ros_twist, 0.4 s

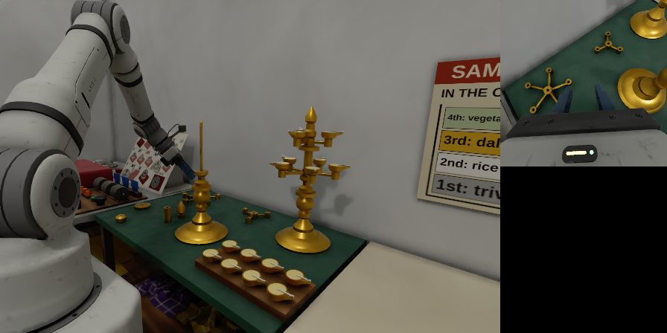R 605 304 144, 50 -41 -76, -62 -79 1, 44. Camera -26 -438 369, 78 59 -20, 61 -79 3

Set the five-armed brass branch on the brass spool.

twist: {linear: {x: 0.170, y: 0.119, z: -0.091}, angular: {x: 0.03, y: 0.01, z: -0.06}}
gripper: {position: 0.044}
